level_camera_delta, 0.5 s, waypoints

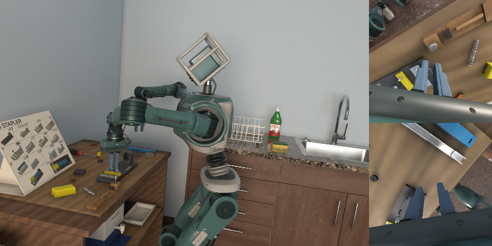R -221 394 1747, 0 100 0, 85 0 53, 25. L -269 474 1329, 0 100 0, -81 0 -58, 11. Base. Camera 577, 2 19 98, 100 -9 0

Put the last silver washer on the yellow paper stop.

R500500500 L504532600501420500489 B500500500
